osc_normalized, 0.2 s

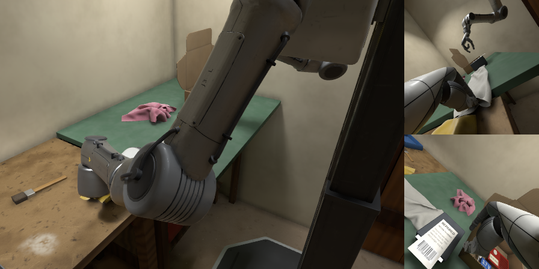R 434 -282 973, -1 0 -100, 99 16 -1, 17, tips 15 28 134, 17 74 136, 7 47 80, -11 43 71. L 451 173 809, 9 -52 -85, -14 84 -53, 0, tips 18 -47 134, 17 -61 136, 7 -48 76, -11 -43 67. Base. Camera -27 700 1350, 41 -77 -50, -88 -48 3

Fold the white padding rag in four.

[0.000, 0.000, 0.000, 0.000, 0.000, 0.000, 0.68, 0.000, 0.000, 0.000, 0.000, 0.000, 0.000, 0.000, 0.000, 0.000, 0.000, 0.000, 0.000, -0.001, -0.003, 0.005, 0.000, 0.000, 0.000, 1.00, 0.000, 0.000, 0.000, 0.000, 0.000, 0.000, 0.000, 0.000, -0.007, 0.000, 0.000, -0.011, 0.000, 0.000, 0.000]
